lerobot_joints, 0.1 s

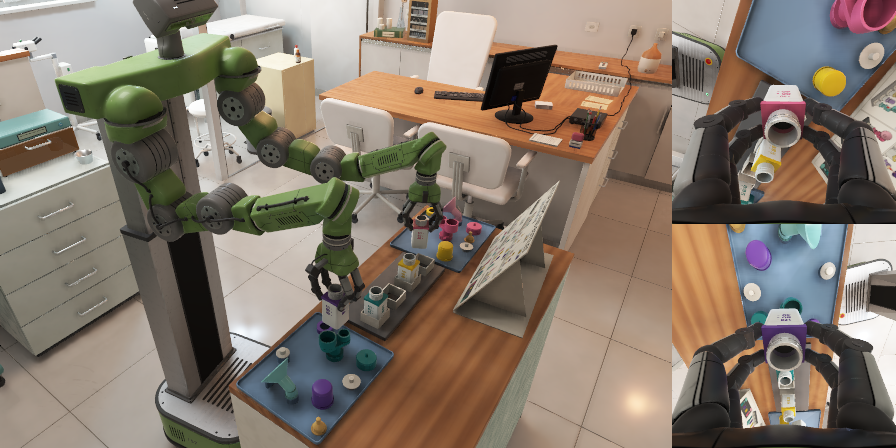R joints 0 19 80 15 114 154 -53, 588 -202 214, -2 -1 -100, -97 22 1, 41, tips 18 -28 146, 18 29 147, -18 29 147, -18 -28 146. L joints 9 38 27 48 118 150 -52, 644 283 138, 0 0 -100, 95 32 0, 41, tips 19 27 146, 18 -30 146, -18 -29 146, -18 28 146. Torso joints 744. Base. Camera 954 -949 952, -37 75 -55, 90 43 -1
{"right_j1.pos": 0.2, "right_j2.pos": 18.9, "right_j3.pos": 80.4, "right_j4.pos": 15.1, "right_j5.pos": 114.0, "right_j6.pos": 154.3, "right_j7.pos": -53.1, "right_grip.pos": 32, "right_thumb_x.pos": 18.5, "right_thumb_y.pos": -27.8, "right_thumb_z.pos": 146.0, "right_index_x.pos": 18.4, "right_index_y.pos": 29.0, "right_index_z.pos": 146.6, "right_middle_x.pos": -18.4, "right_middle_y.pos": 29.0, "right_middle_z.pos": 146.6, "right_ring_x.pos": -18.4, "right_ring_y.pos": -27.9, "right_ring_z.pos": 146.3, "left_j1.pos": 8.7, "left_j2.pos": 38.5, "left_j3.pos": 27.2, "left_j4.pos": 48.2, "left_j5.pos": 118.1, "left_j6.pos": 150.1, "left_j7.pos": -52.2, "left_grip.pos": 32, "left_thumb_x.pos": 18.6, "left_thumb_y.pos": 27.1, "left_thumb_z.pos": 146.2, "left_index_x.pos": 18.4, "left_index_y.pos": -29.7, "left_index_z.pos": 146.5, "left_middle_x.pos": -18.4, "left_middle_y.pos": -29.2, "left_middle_z.pos": 146.4, "left_ring_x.pos": -18.4, "left_ring_y.pos": 27.7, "left_ring_z.pos": 146.0, "t1.pos": 743.8, "forward.pos": 0.0, "left.pos": 0.0, "turn_left.pos": 0.0}

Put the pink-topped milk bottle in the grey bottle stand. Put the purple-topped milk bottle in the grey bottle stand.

{"right_j1.pos": -5.8, "right_j2.pos": 30.3, "right_j3.pos": 68.0, "right_j4.pos": 16.7, "right_j5.pos": 115.4, "right_j6.pos": 152.9, "right_j7.pos": -46.7, "right_grip.pos": 20, "right_thumb_x.pos": 18.5, "right_thumb_y.pos": 6.0, "right_thumb_z.pos": 130.2, "right_index_x.pos": 18.4, "right_index_y.pos": -19.3, "right_index_z.pos": 120.5, "right_middle_x.pos": -18.4, "right_middle_y.pos": -19.3, "right_middle_z.pos": 120.3, "right_ring_x.pos": -18.4, "right_ring_y.pos": 19.0, "right_ring_z.pos": 120.2, "left_j1.pos": 5.2, "left_j2.pos": 41.7, "left_j3.pos": 26.4, "left_j4.pos": 44.0, "left_j5.pos": 121.4, "left_j6.pos": 146.0, "left_j7.pos": -63.8, "left_grip.pos": 20, "left_thumb_x.pos": 18.5, "left_thumb_y.pos": -6.9, "left_thumb_z.pos": 130.3, "left_index_x.pos": 18.4, "left_index_y.pos": 18.6, "left_index_z.pos": 120.2, "left_middle_x.pos": -18.4, "left_middle_y.pos": 18.9, "left_middle_z.pos": 120.1, "left_ring_x.pos": -18.4, "left_ring_y.pos": -18.3, "left_ring_z.pos": 120.8, "t1.pos": 743.9, "forward.pos": -0.1, "left.pos": 0.1, "turn_left.pos": 0.0}
